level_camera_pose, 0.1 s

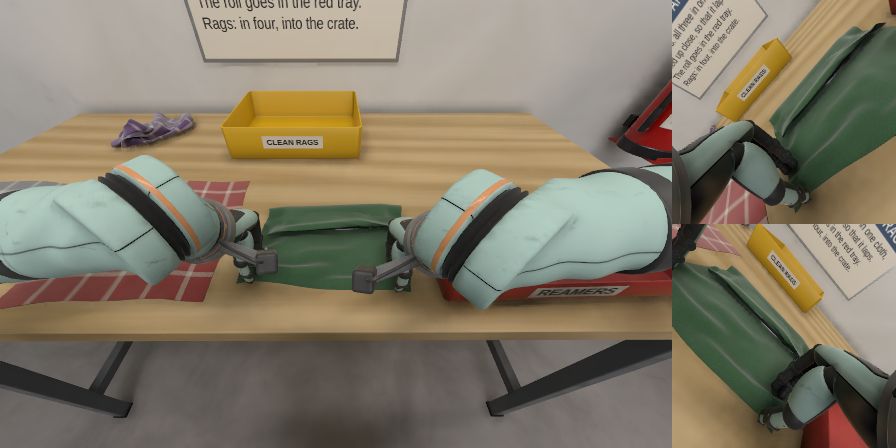R 86 295 211, 0 100 2, 0 -2 100, 21, tips 12 9 105, 18 44 106, 3 42 105. L -123 295 227, 0 100 2, 1 2 -100, 22, tips 12 -7 105, 18 -41 105, 4 -42 105. Base. Head 0 22. Camera 308, 0 70 71, 100 0 0
R522574303500600502500498600021t500500500i500500500m500500500 L469574307500600502501502400022t500500500i500500500m500500500 B500500500 E500500

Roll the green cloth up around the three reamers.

R522574303500600503500497600003t500504500i500495499m500497500 L469574307500600502501502400004t501493500i500503499m500503500
